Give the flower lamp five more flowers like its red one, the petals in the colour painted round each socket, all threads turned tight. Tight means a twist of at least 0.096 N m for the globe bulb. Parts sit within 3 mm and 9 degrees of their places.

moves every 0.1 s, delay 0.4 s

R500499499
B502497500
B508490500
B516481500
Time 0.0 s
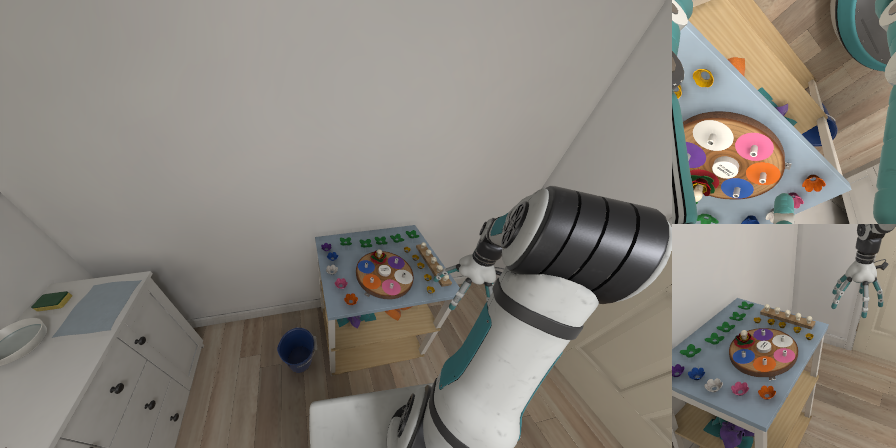C539 R609662362500600500401500488158t500410647i585472647m553573647r447573647l415472647e561540294

B524472500
B530465500
B535459500
B538454500
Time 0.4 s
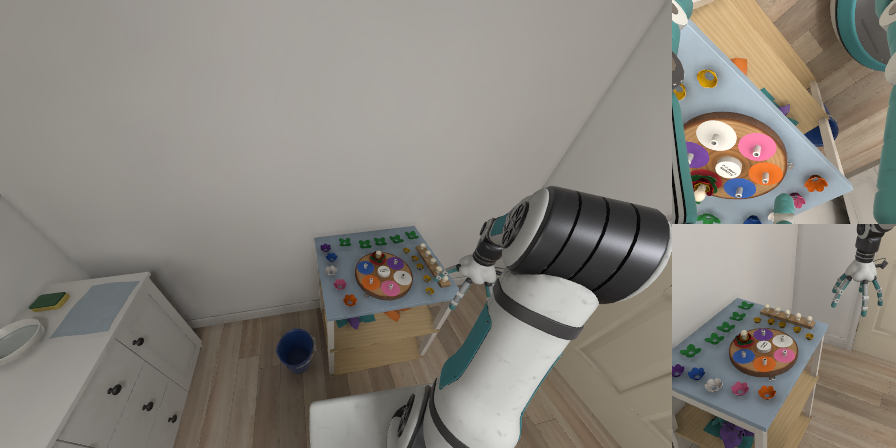C539 R609661363500600500401500488158t500410647i585472647m553573647r447573647l415472647e562540295

B540452500
B540452501
B539454501
B537457500
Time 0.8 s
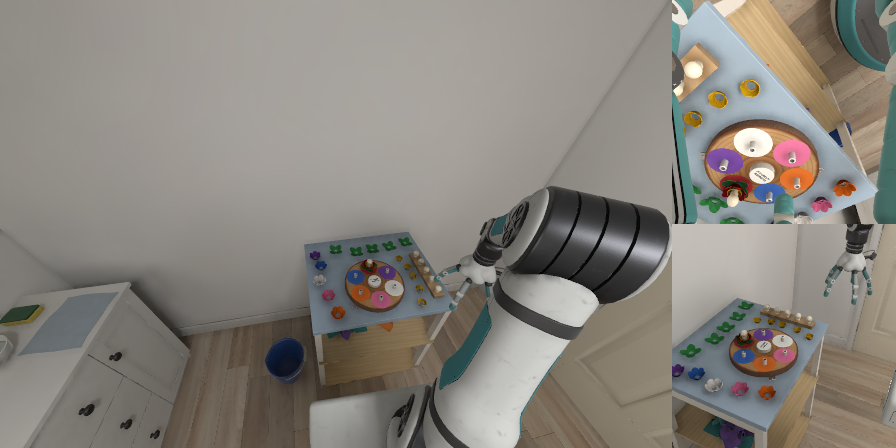C539 R609661362500600500401500488158t500410647i585472647m553573647r447573647l415472647e562540294

B532462500
B526468500
B520476500
B513485500
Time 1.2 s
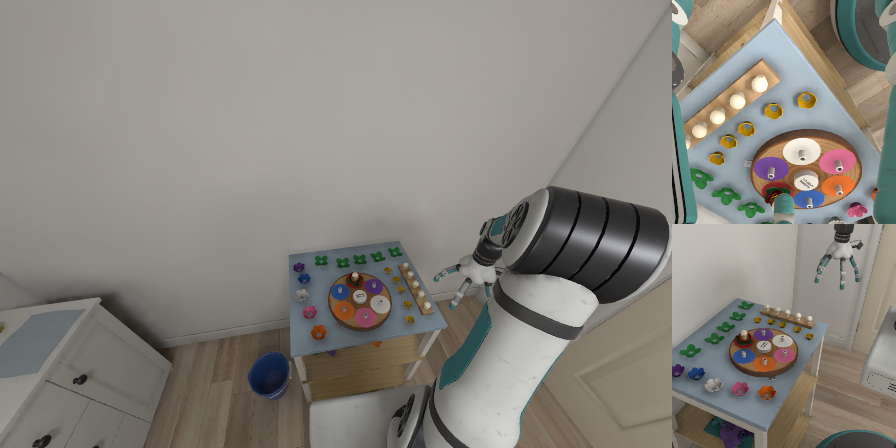C539 R609662362500600500401500488158t500410647i585472647m553573647r447573647l415472647e561541293

hold
hold
hold
hold
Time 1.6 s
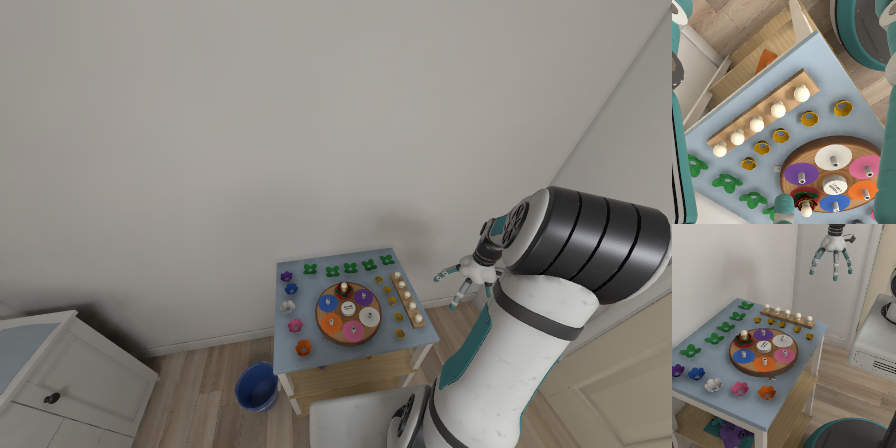C539 R608662362500600500401500488158t500410647i585472647m553573647r447573647l415472647e560540292

hold
hold
hold
hold
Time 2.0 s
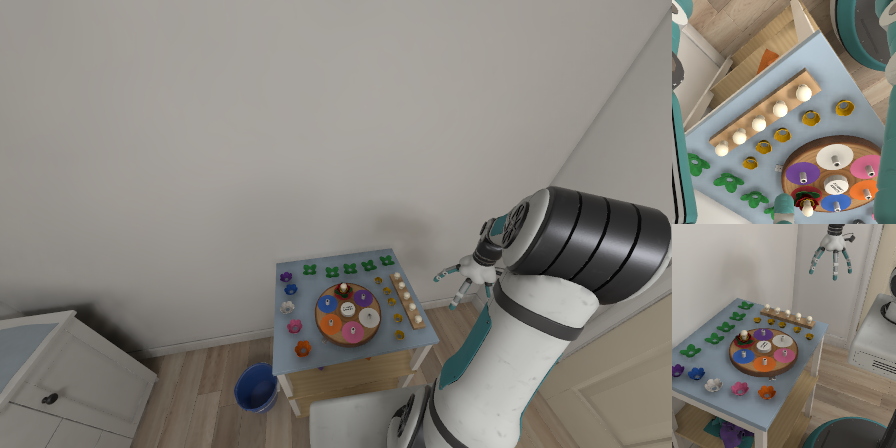C539 R609661362500600500401500488158t500410647i585472647m553573647r447573647l415472647e562540294

R498499502500499500500t500502500i498501500m499499500r501499500l502501500
R496499507500498500500t500505500i495502500m497496500r503496500l505502500
R493499514500496499500t500508500i492503500m495493500r505493500l508503500
R490499521500494499500t500510500i491503500m494492500r506492500l509503500
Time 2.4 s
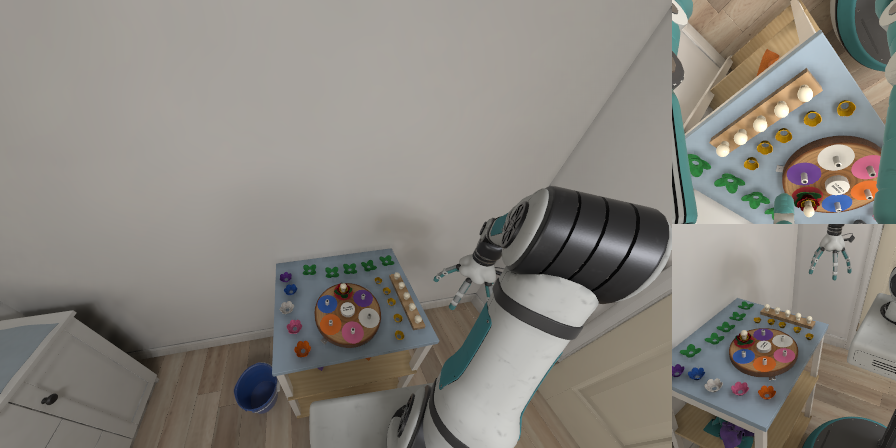C539 R609662362500600500401500488158t500410647i585472647m553573647r447573647l415472647e561541294

R487500527501492499500t500510500i491503500m494492500r506492500l509503500
R485500531501491499500t500507500i491503500m494492500r506492500l509503500
R484499532500490499500t500505500i490503500m494492500r506492500l510503500
R484499532500490499500t500505500i490503500m494491500r506491500l510503500
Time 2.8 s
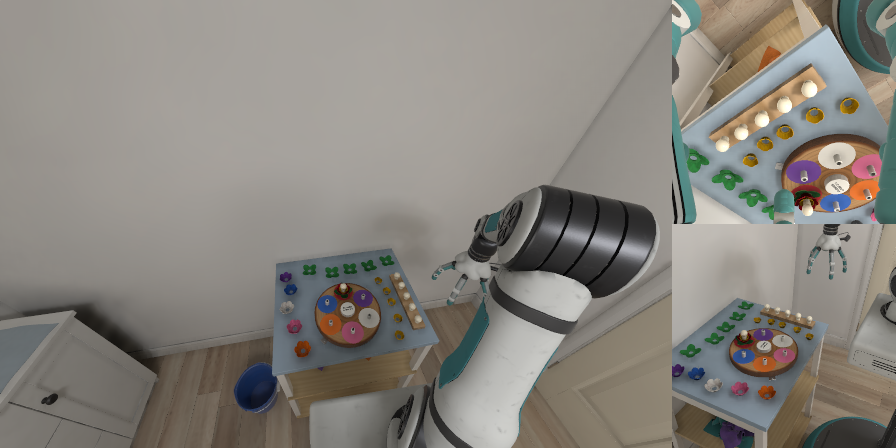C539 R606661369501600500402501482146t500419647i577475647m547565647r453565647l423475647e561542297

R484499532501491499500t500506500i490503500m494491500r506491500l510503500
R484499532501491500500t500507500i490503500m494491500r506491500l510503500
R484499533501490500500t500508500i489503500m493491500r507491500l511503500
R485499533501490499500t500508500i489503500m493491500r507491500l511503500
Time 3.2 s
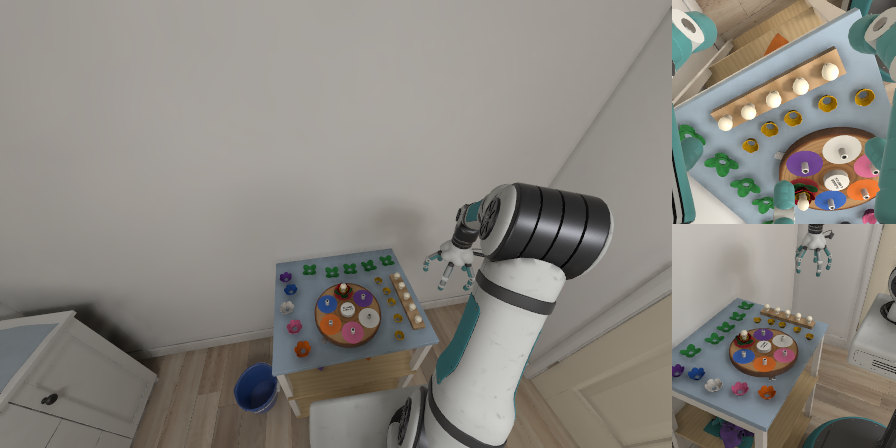C539 R599662383503600500405502468123t500428647i565479647m540555647r460555647l435479647e561545305

R484501532501491499500t500509500i489504500m493491500r507491500l511504500
R484504532502491499500t500509500i489504500m494491500r506491500l511504500
R485509531502491499500t500508500i495502500m497496500r503496500l505502500
R486514529501491500500t500509500i496501500m497496500r503496500l504501500
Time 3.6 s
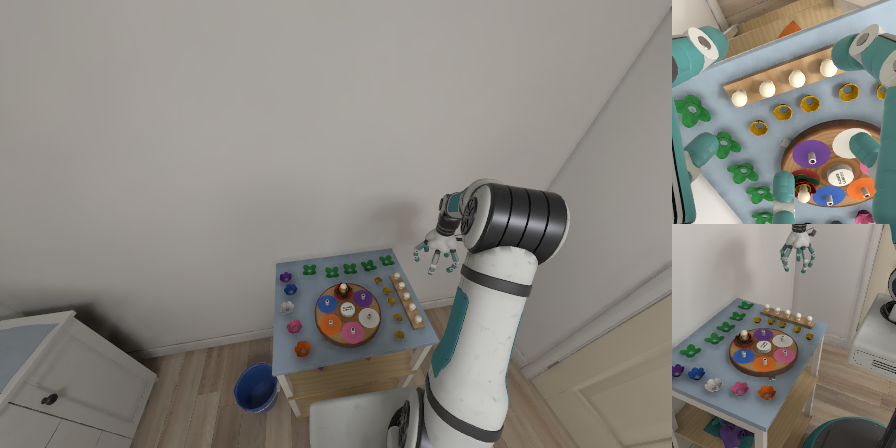C539 R593662398504600501411504454099t500437647i553483647m532545647r468544647l447483647e560550313

R487519527501492500500t500510500
R488522526501492499500t500506500
R488523525501492499500t500502499i497501499m499498499r501498499l503501499
R488523525501493500500t500502500i499500500m500500499r500500499l501500500
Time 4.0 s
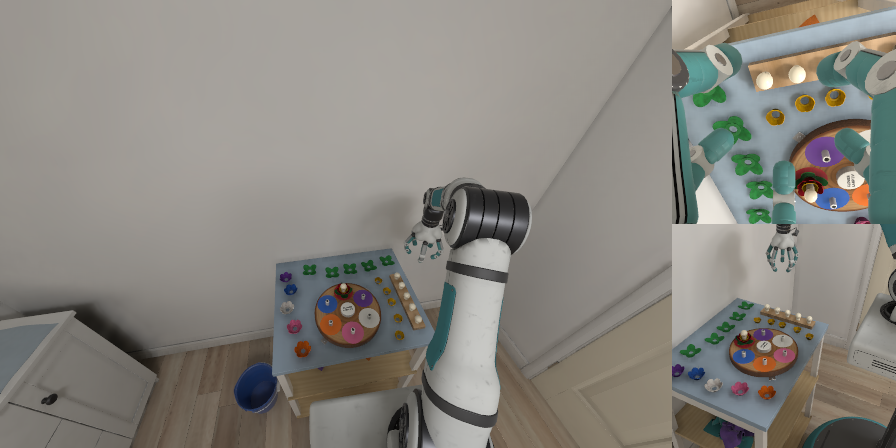C539 R586666413504600503419505442080t500448647i544486647m527537647r473537647l456486647e558557323

R488523525502493500500t500502500
R488524525502492499500
R488524525501492499500
R487523525501493500500
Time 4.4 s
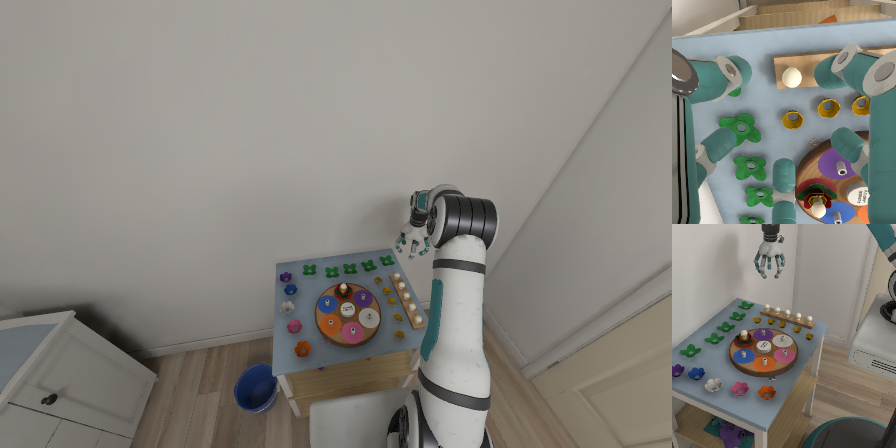C539 R581676425505600504426506433072t500454647i541486647m525535646r475535646l459486647e557568333

R488523525502493500500
R488523524502493499500
R488523523501493499500
R490522521501494500500
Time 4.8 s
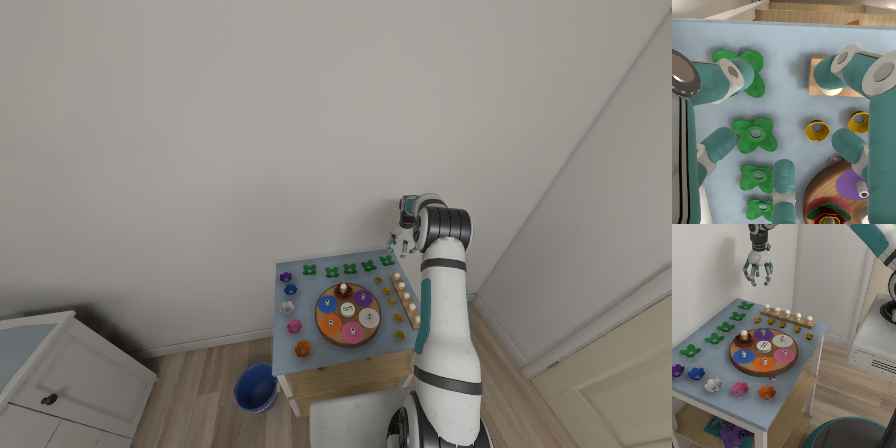C539 R575687436505600505434507425072t500456647i542486647m526536646r474535646l458486647e556581342

R493516515501496500500
R496509508501497500500
R498503503
hold
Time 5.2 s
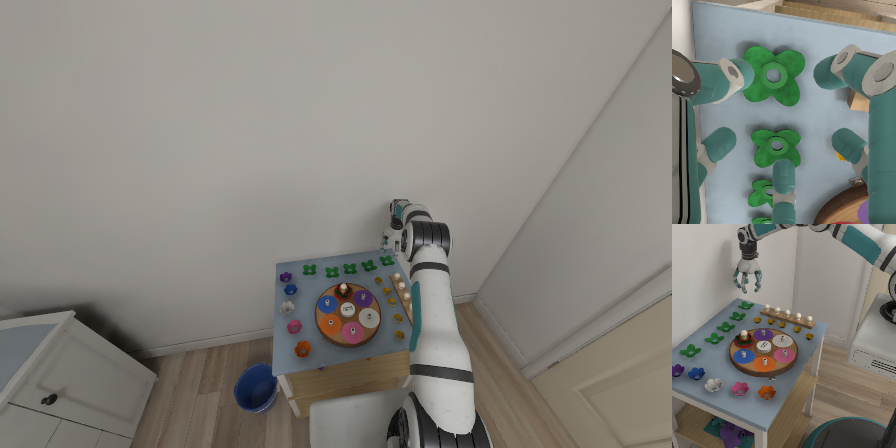C539 R570698447505600507443509419072t500456647i542486647m526536646r474536646l458486647e554597349

hold
hold
hold
hold
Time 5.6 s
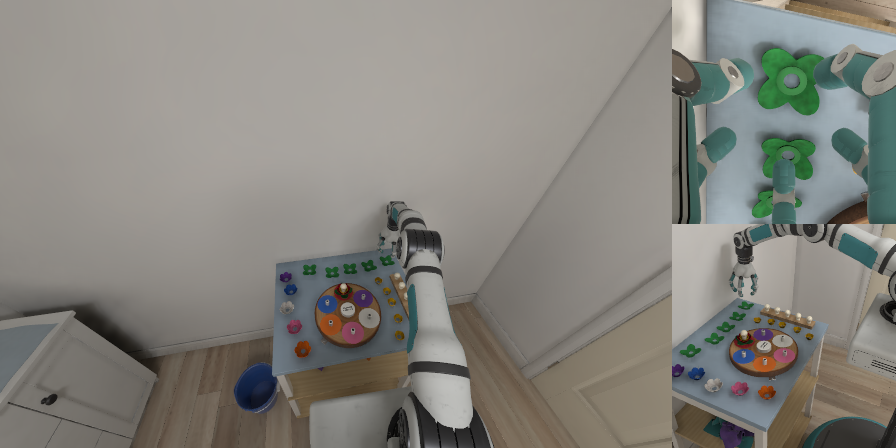C539 R569701450505600508445509417072t500456647i542486647m526536646r474536646l458486647e553602350

R501498499
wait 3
R500501498
R500507498e500509500
R500515499e500518500
R500518499e500521500
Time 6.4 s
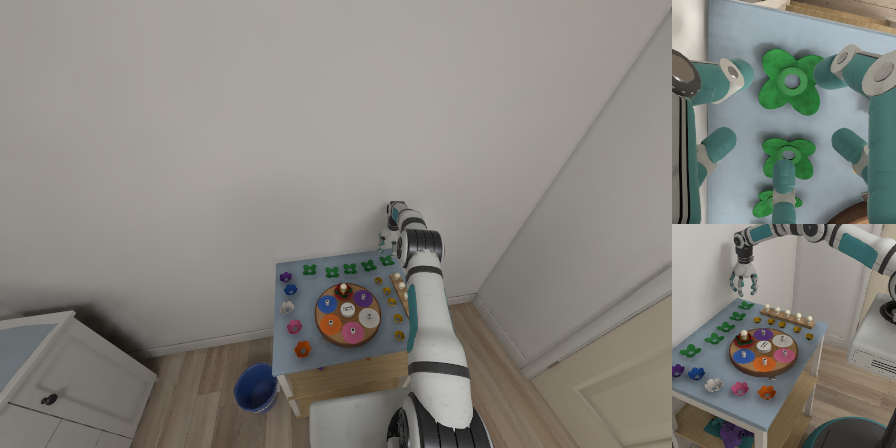C539 R569701450505600508445509417072t500456647i542486647m526536646r474536646l458486647e553602350

R500514499e500518500
R500507499e500512500
hold
hold
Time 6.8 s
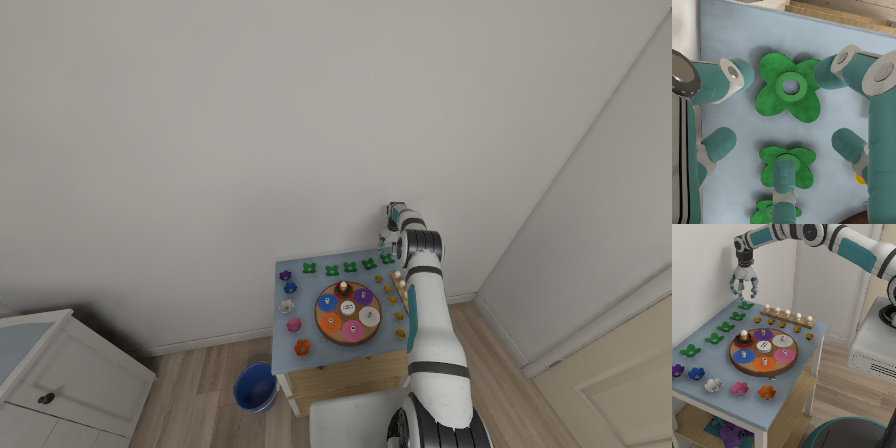C539 R569701449505600508445509417072t500456647i542486647m526536646r474536646l458486647e553602350

hold
hold
R502506500
R502514501501499500500
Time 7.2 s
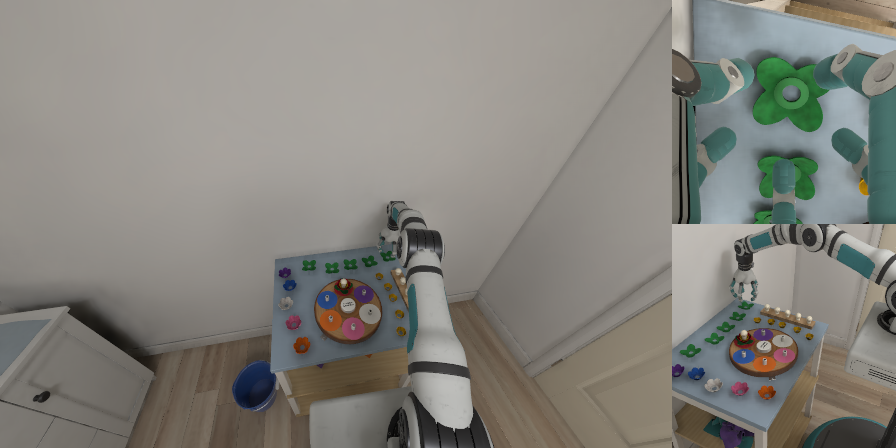C539 R569701450505600508445509417072t500456647i542486647m526536646r474536646l458486647e553601350

R502518500
R502518500
R501516500
R500513499
R500509499
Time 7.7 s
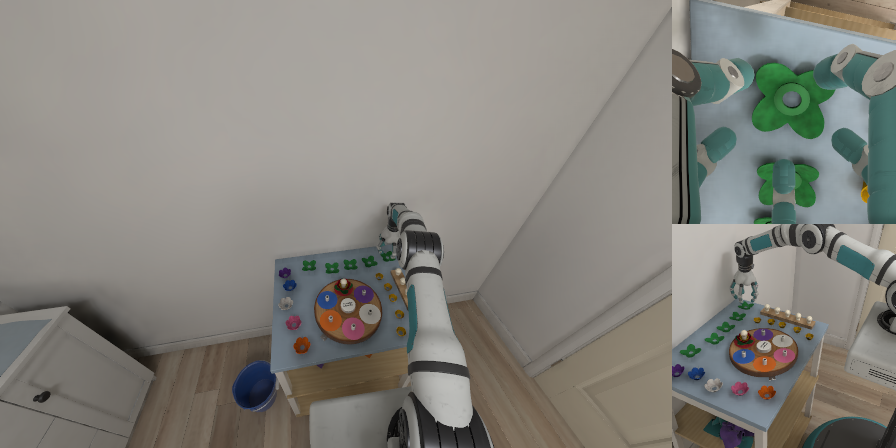C539 R569705450505600508445510417072t500456647i542486647m526536646r474536646l458486647e554605351

R500505499
R500502499
hold
hold
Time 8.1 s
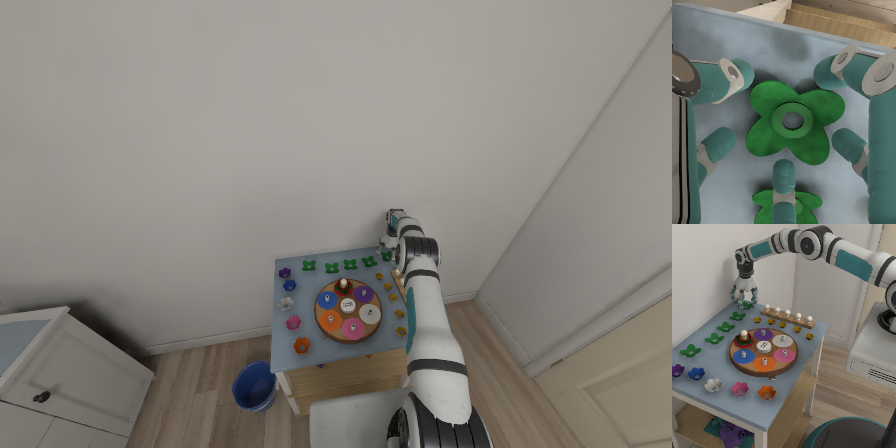C539 R570712450505600508445510417072t500456647i542486647m526536646r474536646l458486647e554610352

hold
Rt500504500i496502500m498498501r502498501l504502500
Rt500508500i493503500m496495501r504495501l507503500
Rt500510499i490504499m495493500r505493500l510504499
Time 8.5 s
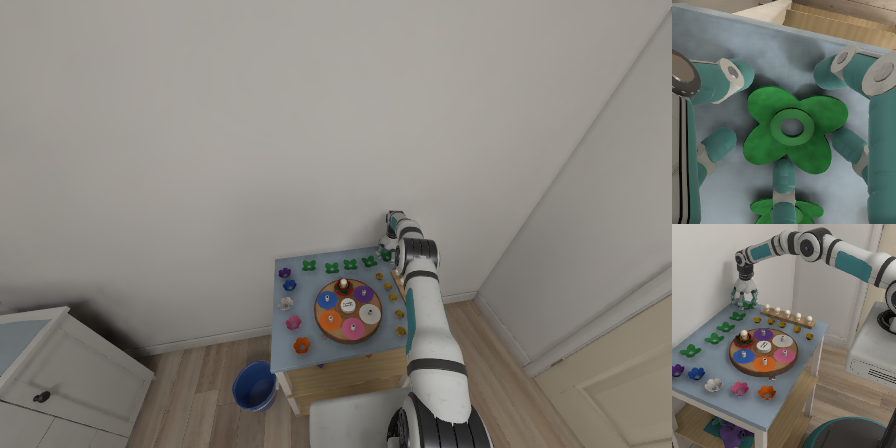C539 R570713450505600509445510417072t500456647i542486647m526536646r474536646l458486647e554611352

Rt500511500i489504500m494491500r506491500l511504500
Rt500502499i498500499m498498499r502497499l502500499
Rt500505498i497501498m496494497r504494497l503501498
Rt500506497i496501497m495493496r505493496l503501497
hold
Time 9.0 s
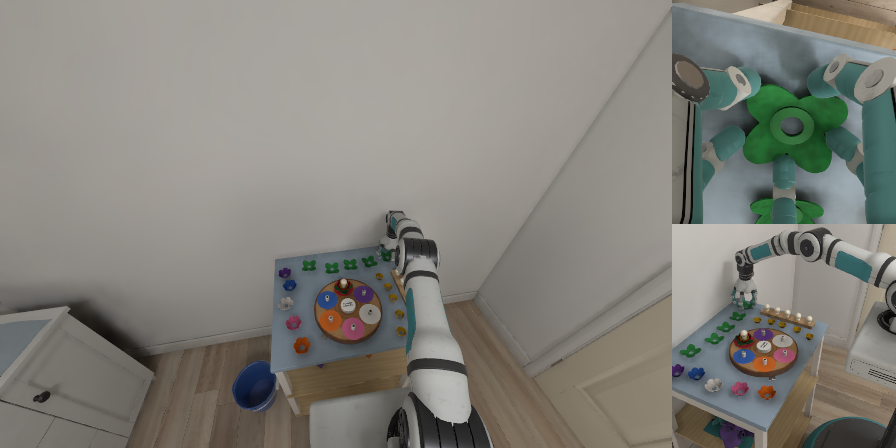C539 R570713450505600509445510417061t500463647i532490647m523531647r477532648l468490647e554611352

R500496499i498501499m496495498l502501499
R500492498i500501500
R498483495500501500500
R495472490500503500500
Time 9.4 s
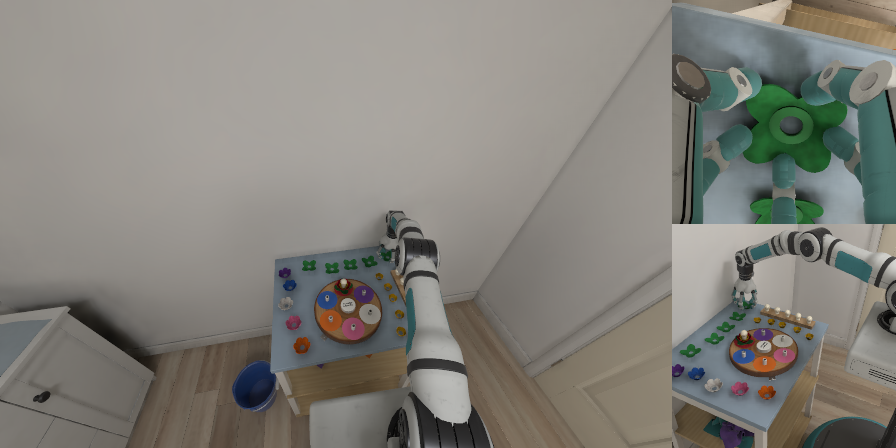C539 R570713450505600509445510417058t500463647i529490644m522530646r478530646l471490644e554611352

R489467482500507500500
R484470472500511500500
R479478464500514500500
R475488458500516500500
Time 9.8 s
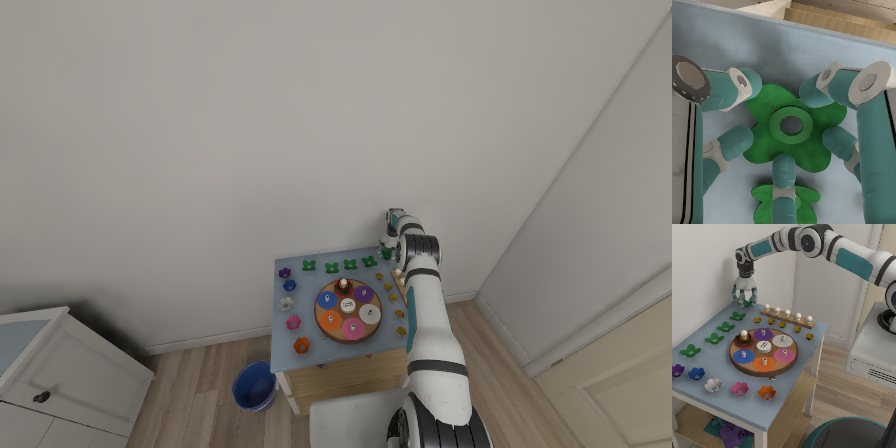C539 R569706448505600508444510418058t500463647i529490645m522530646r478530646l471490644e553602350

R473495455499517500500i501500501m496496499r504495499
R473498454499518500500
R472500454499518500500
R473500454499517500500i497501498m496496498r504495498
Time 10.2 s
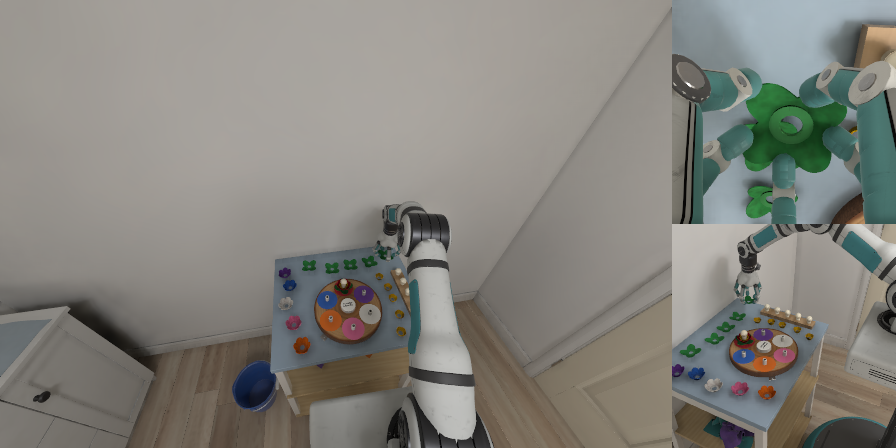C539 R559697434507599508428511431058t500463647i529490645m522530646r478530646l471490644e548580342

R473499455500517501500
R473499455500518501500
R476500458499517500500l502502499
R480501465499514500500
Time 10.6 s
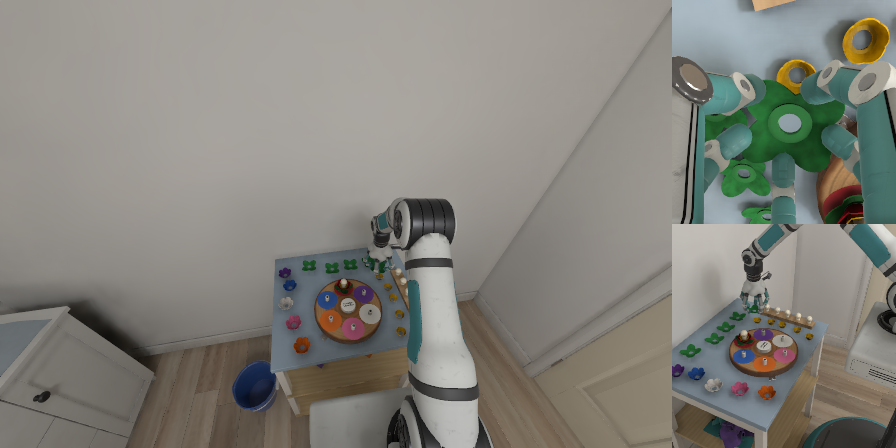C539 R547697414509599505412511453054t500467645i530489646m522528646r478529646l470489645e542566334

R485503474500510500500
R490506482500507501500
R495506490499504501500
hold
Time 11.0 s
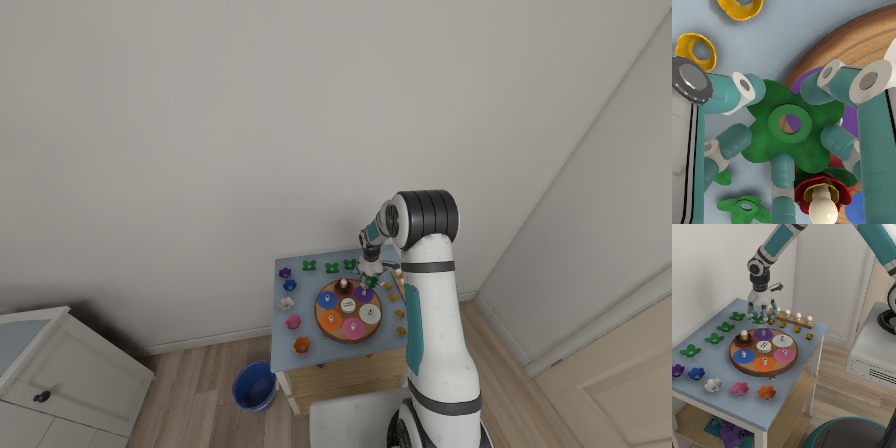C539 R536697396510599503403511476054t500467645i530489645m522528645r478529646l470489645e536558326

hold
hold
hold
R500501500500501497500
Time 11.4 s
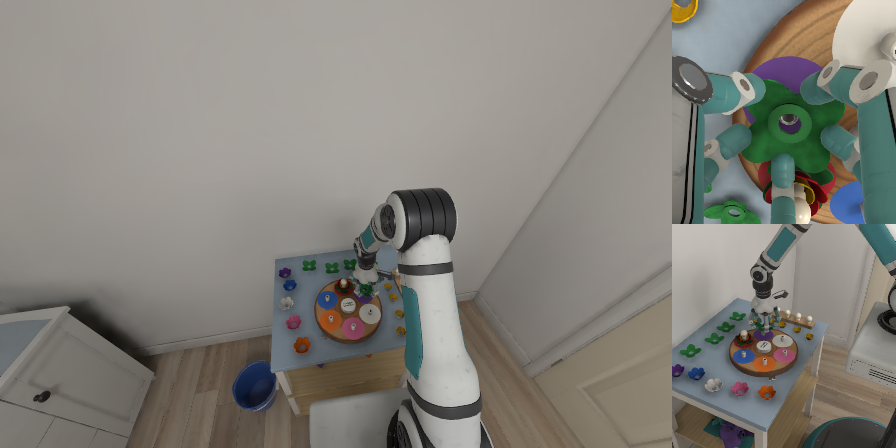C539 R533699391510599502402510483054t500467645i530489645m522528645r478529646l470489645e535558325

R499503500500502494500
R499503500500502495500
R500503500501501497500
R501504499
R501505499
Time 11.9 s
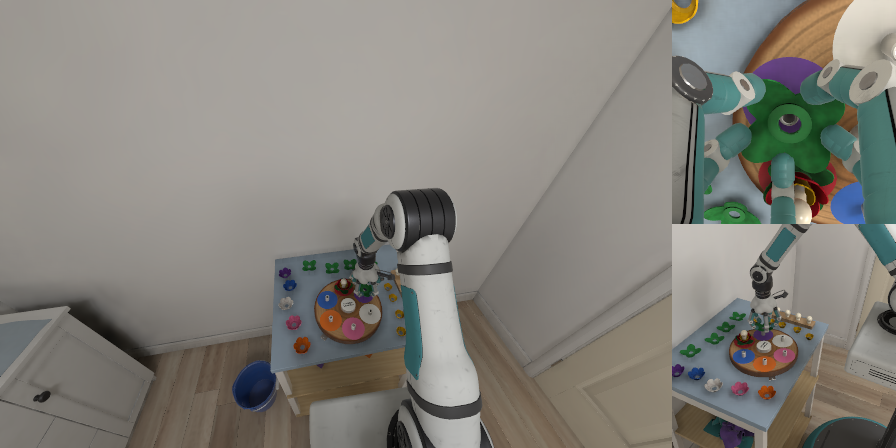C539 R533700391513599502402513484054t500467645i530489645m522528645r478529646l470489645e533559326

R501505500i498501499m497498499l503502498
R501505499
R501505499
R501505499
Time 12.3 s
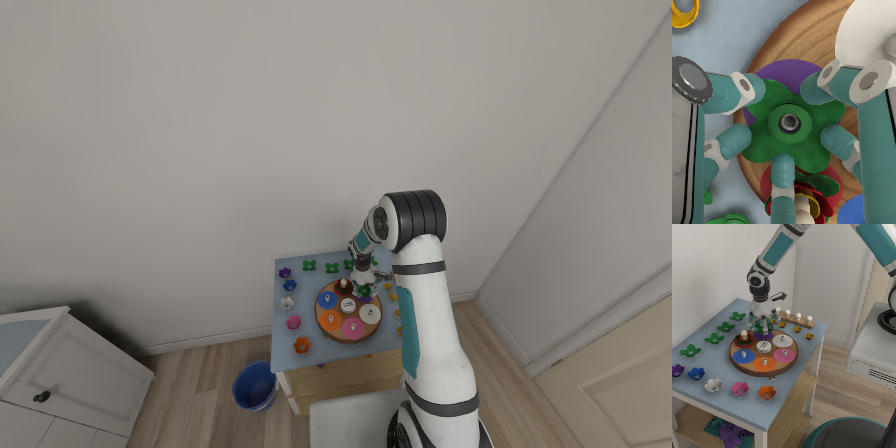C539 R533702391517599502403517485054t500467645i530489645m522528645r478529646l470489645e532560328

R501506499
R501505499
R501503500
hold
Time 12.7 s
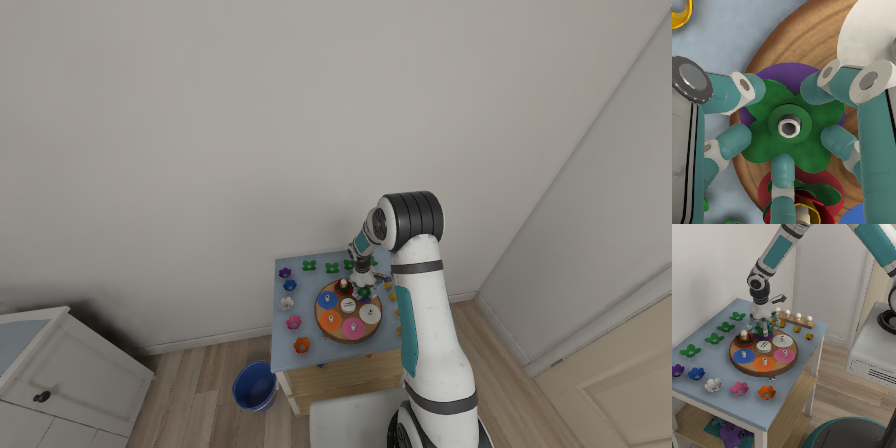C539 R533704391517599502403517485054t500467645i530489645m522528646r478529646l470489645e532562329

R501499499
hold
Rt500502499m498498499r503497499l503501499
Rt500501500i499500500m499499500r501499500l501500500
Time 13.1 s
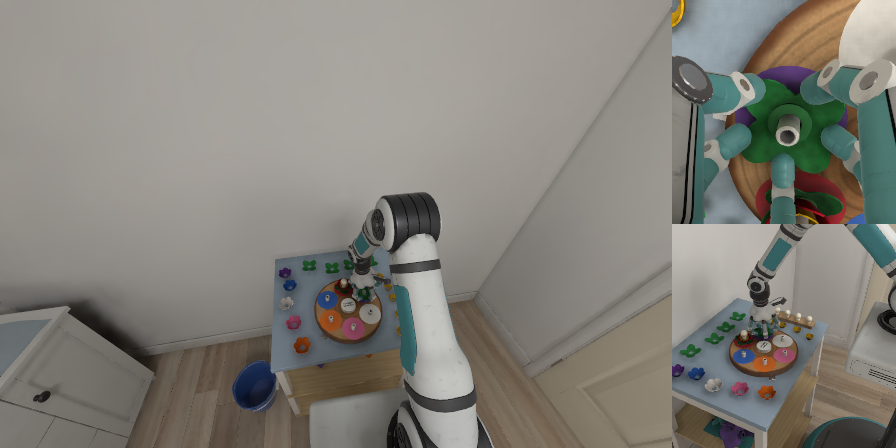C539 R533706392517599502403517485054t500467645i530489645m522528646r478529646l470489645e532563330

Rt500499500i501500500m500501500r500501500l499500500
hold
Rt500499500i501500500m501501500r500501500l499500500
Rt500498500i502499500m501501500r499501500l499499500
Rt500496500i503499500m502503500r498503500l497499500
Rt500494500i506498500m503505500r497505500l493498500
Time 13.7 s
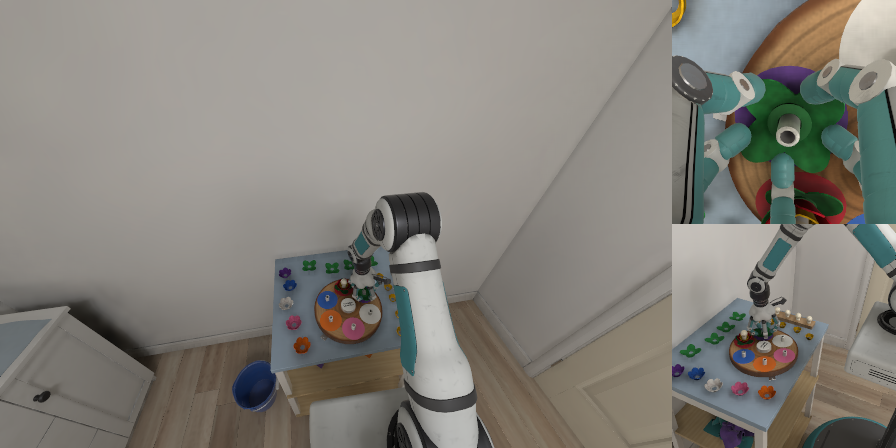C539 R533706391517599502403517485055t500466645i531489645m522528646r477530646l470489645e532563330

Rt500494501i507498501m502504501r498504500l493499501
Rr500502500l494499501
R501498500i504500501
R501492500m500501500
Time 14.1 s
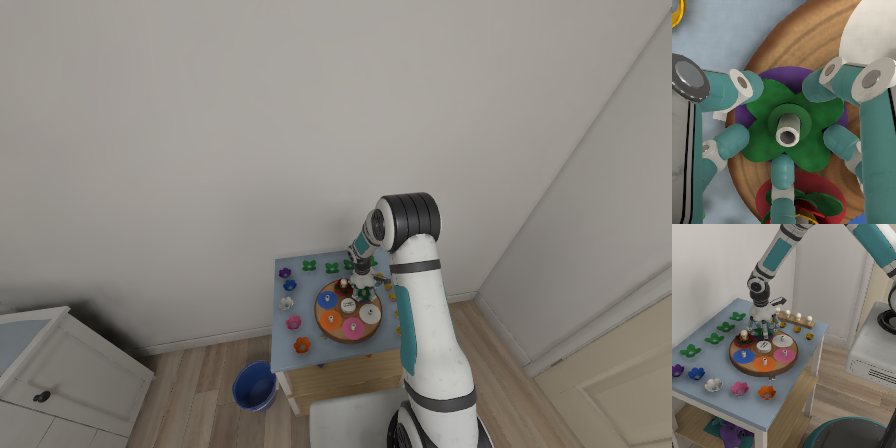C539 R533706391517599502403517485061t500463645i533488645m524530646r476532646l467488645e532563330

R501485500500501500500t500499500
R502479505500503500500l499500500
R504478512500505501500
R508485526500509502500
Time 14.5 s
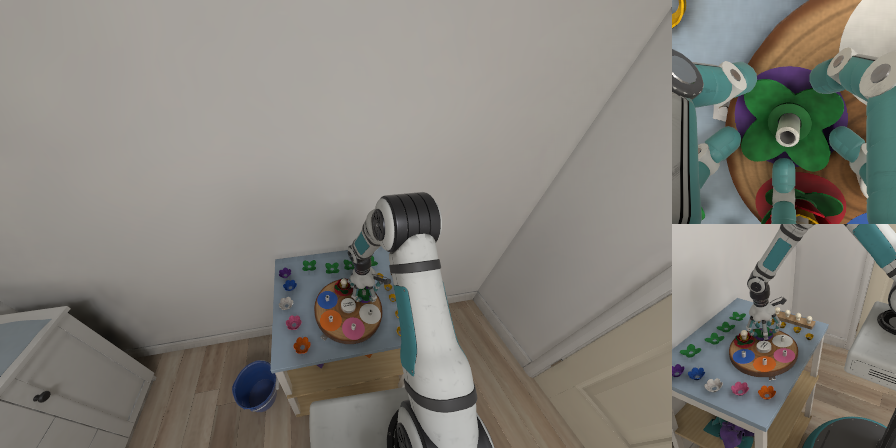C539 R533706391517599502403517485069t500458646i539487646m525534647r475535646l461487646e532562329

R512494537500513502500
R514499545500515502500
R514499548500517502500
R515499548501517502500
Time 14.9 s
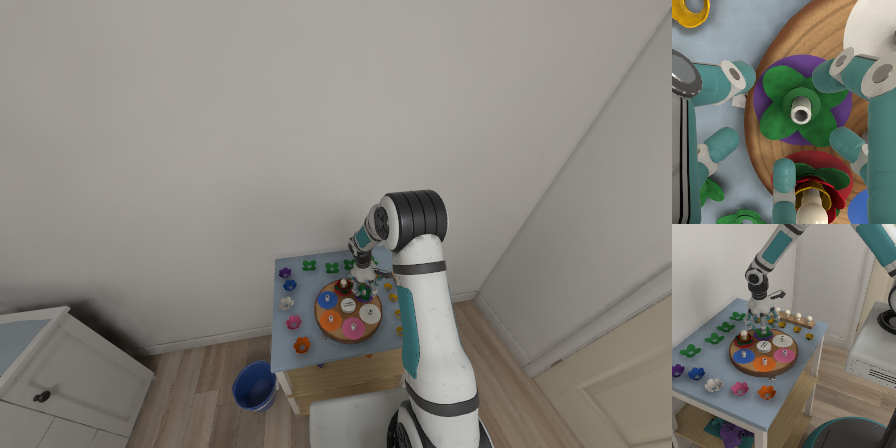C539 R534697396516599501402516491069t500458646i540487646m525534647r475535646l460487646e534561329

R515499547501517502500
R514501545501516502500
R512504542502515502500
R509508531502511501500
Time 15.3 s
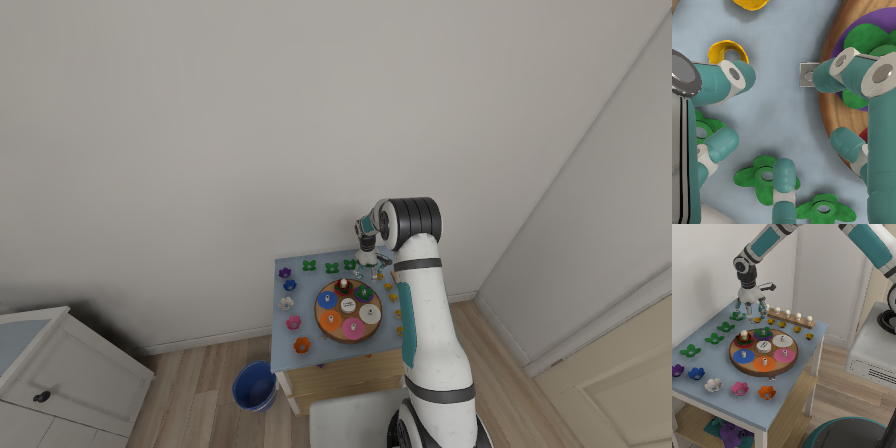C539 R540697416513599497402513515069t500458646i540487646m525534647r475535646l460487646e538574339

R506510519502506501500
R503507508501503500500
R502501502501501500500
R500499500
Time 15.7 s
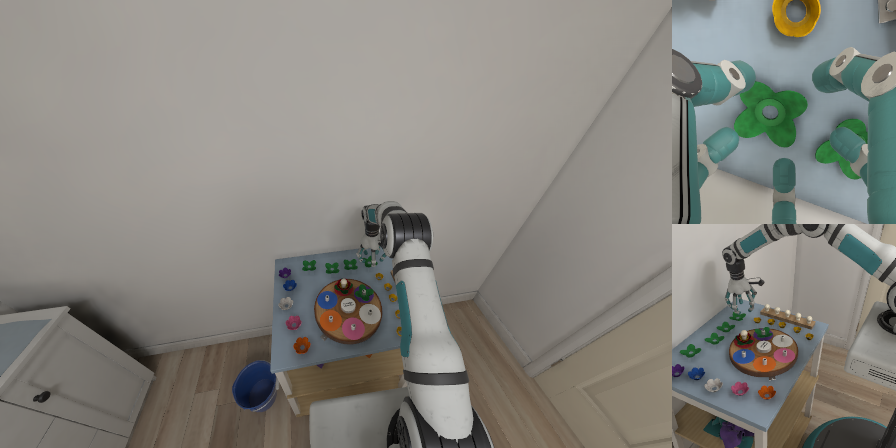C539 R545699435509599495408510538069t500458646i540487646m525534647r475535646l460487646e541591348

hold
hold
hold
R500505499t500498500i502499500m501501500r499501500l498500500
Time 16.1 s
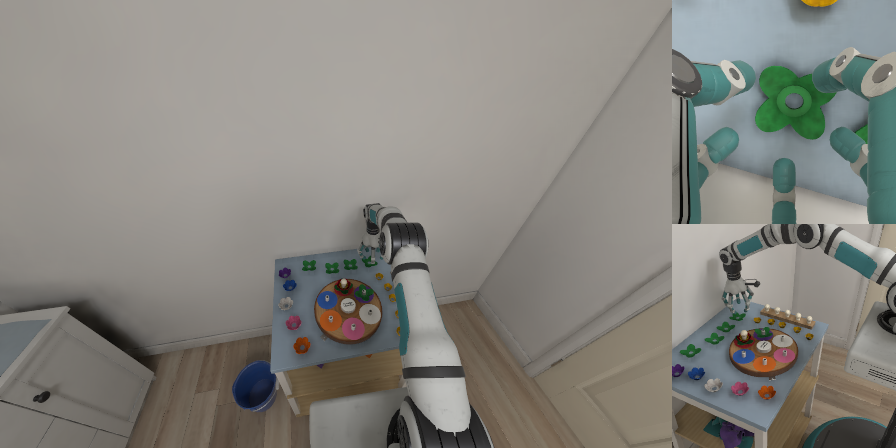C539 R546701439509600496410510542069t500458646i540487646m525534647r475535646l460487646e542595349

R500512499
R500516499t500499500
R500516499
R500515498
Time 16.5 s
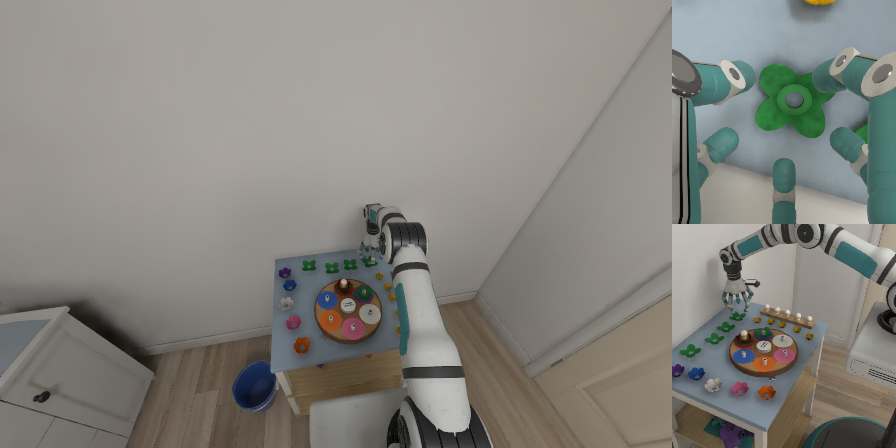C539 R546702439509600496410510542070t500457646i540487646m525534647r475535646l460487646e541595349

R500512499
R500508499
R501505499
hold
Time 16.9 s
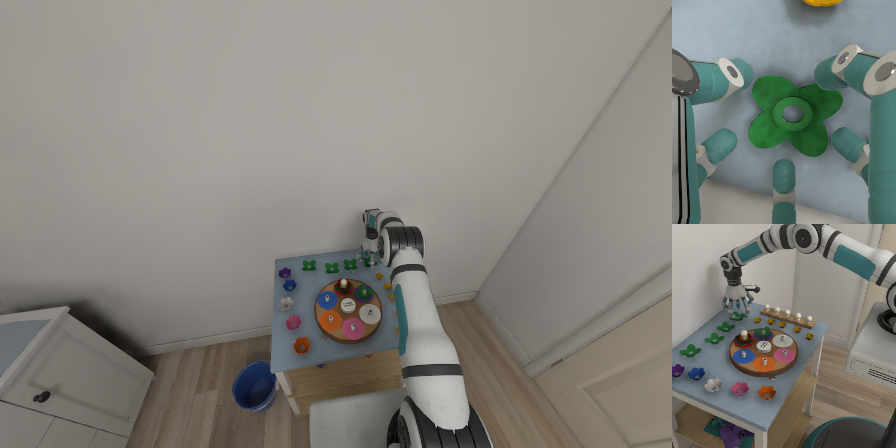C539 R546710439509600496410510542072t500456646i542486647m526535647r474536646l458487646e541600350

R501500499
hold
hold
Rt500501500i498500500m499499500r501499500l501500500
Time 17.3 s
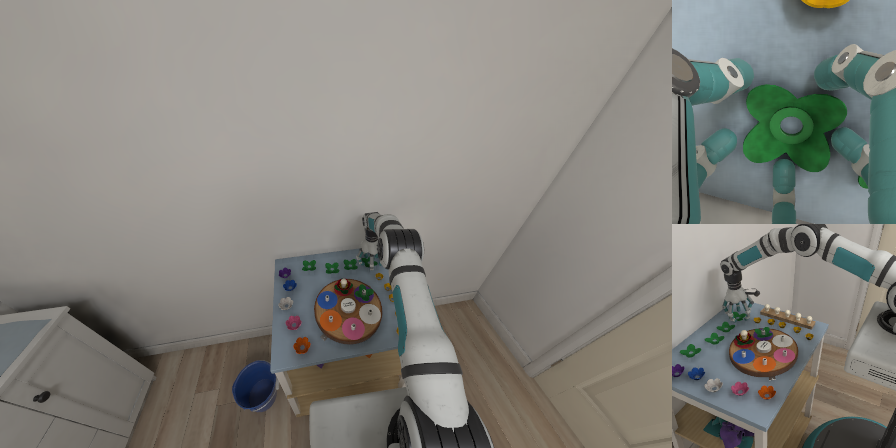C539 R546713439509600496410510542072t500456646i542486647m526535647r474536646l458487646e541602351

Rt500505500i495502500m497496500r503496500l504501500
Rt500508500i492503500m495493500r505493500l508502500
Rt500510500i490503500m493492500r506492500l510503500
Rt500511500i489503500m493491500r506491500l511503500
Rt500501499i499500499m498498499r501498499l501500500
Rt500504498i497501498m496495497r503495497l502501498
Rt500504497i498501498r503495497l501501498
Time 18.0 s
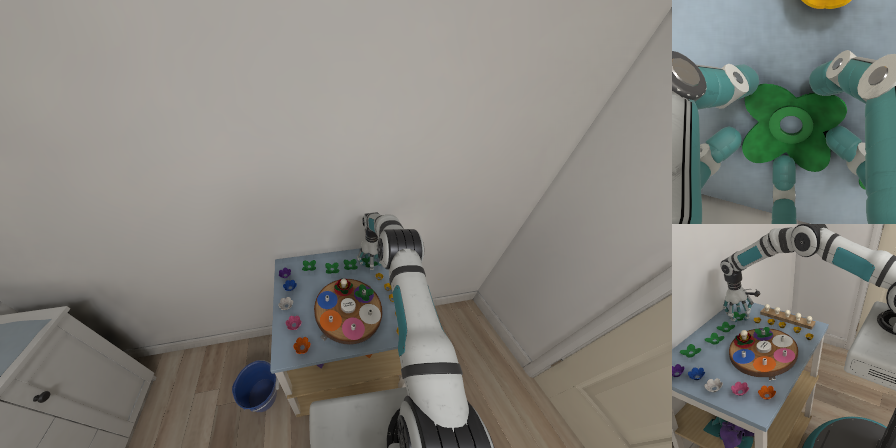C539 R546713439509600496410510542060t500462647i535489647m522530647r478531647l465489646e541602351

R500500499t500507498i494502498m496494498r505493498l505502498
R500495499
R500489498r505494498
R500479493500502500500
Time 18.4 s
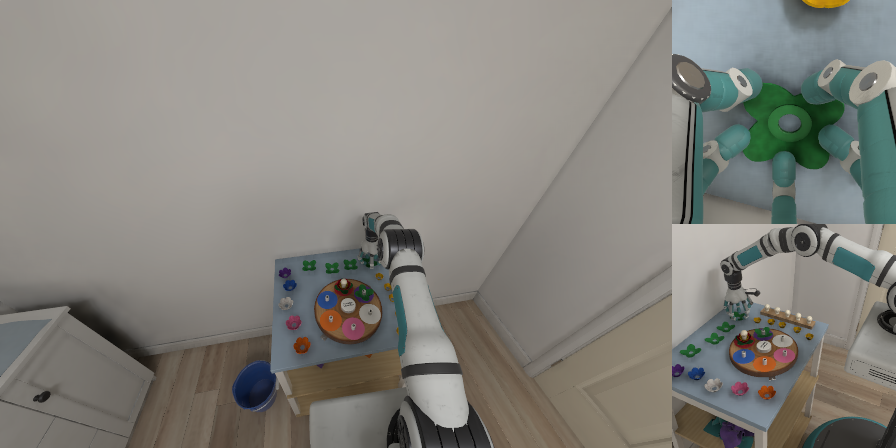C539 R546712439509600496410509542053t500464646i530490645m520527646r479528646l469490645e541602351

R499471485500505500500
R497469476500509500500
R496473467499512500500
R495482459499515500500
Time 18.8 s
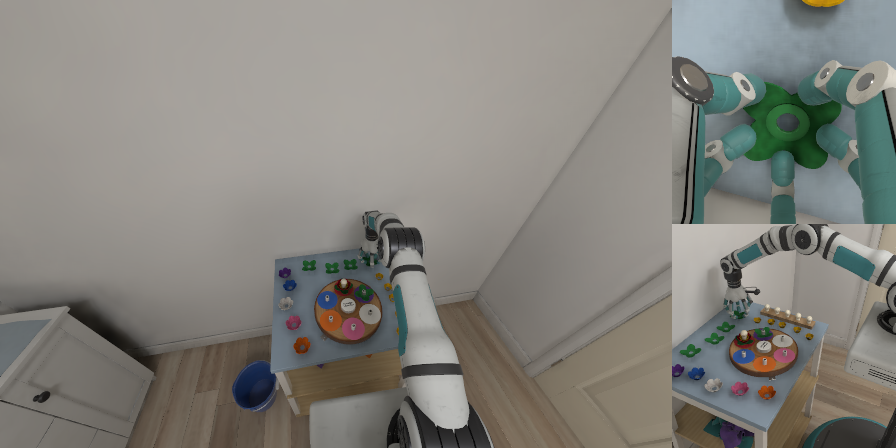C539 R546708437509600496410510543050t500467646i529489645m519526646r479528646l473491644e541597349

R495490455500517500500
R494496453500518500500
R494498453499518501500
R495499454499518501500
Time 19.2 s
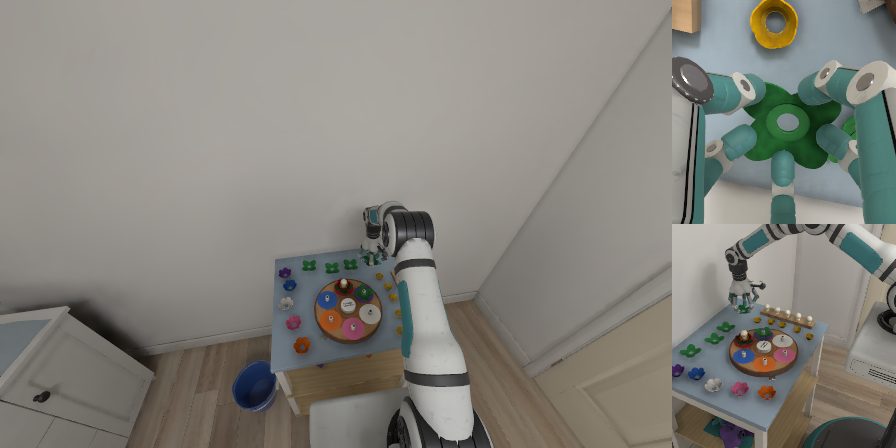C539 R544697424508600495420510559050t500467646i529489645m519526646r479528646l473491644e540578342

R495499454500518500500
R495499453499517500500
R495499453499517500500
R494499454500518500500
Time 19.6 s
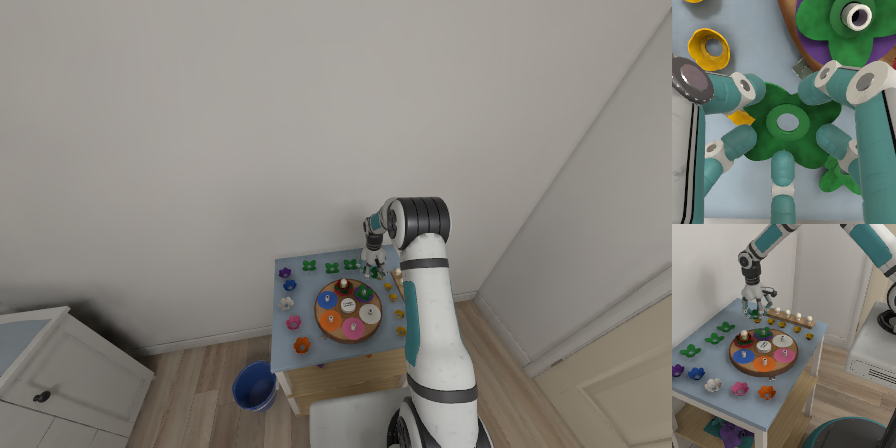C539 R541696404506600493439509579050t500467646i529489645m519526646r479528646l473491644e540565332

R494499455500517500500
R495500459499515500500
R497502466499513500500
R498505477499509501500
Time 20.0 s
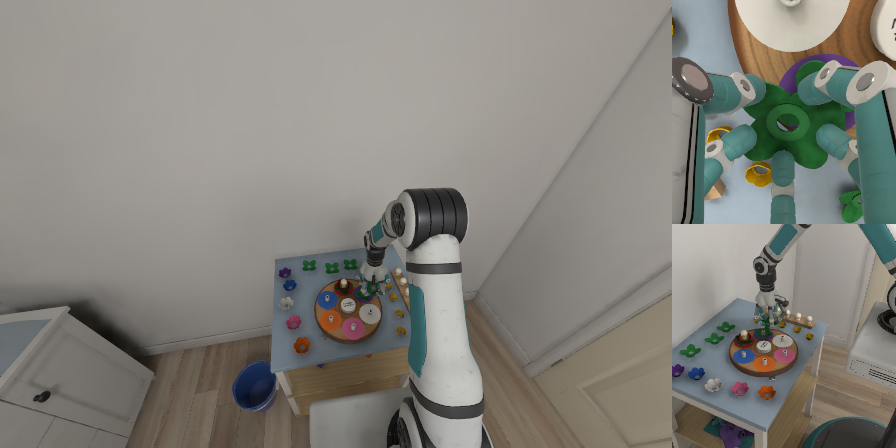C539 R538696383504600492463509592050t500467646i529489645m519526646r479528646l473491644e539555323

R499506486500505501500
R500504493
hold
R501500499499500500500
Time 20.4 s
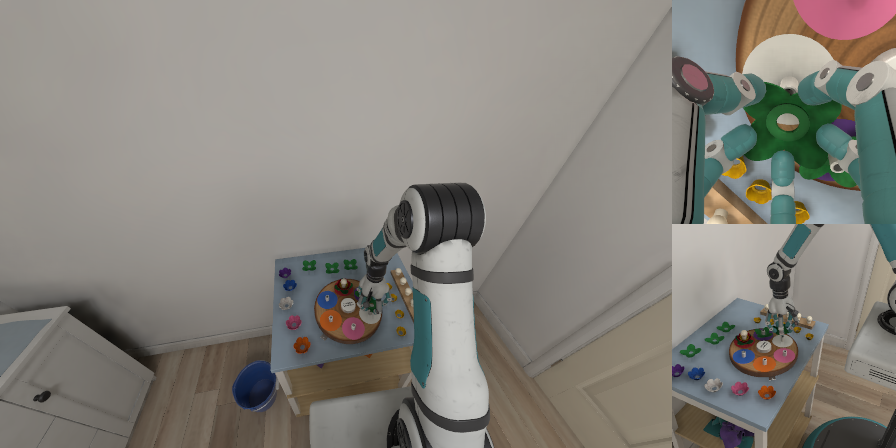C539 R535697369502600491481509598050t500467646i529489645m519526646r479528646l473491644e538550317

hold
hold
R499500500500502499500
R498502500500505498500
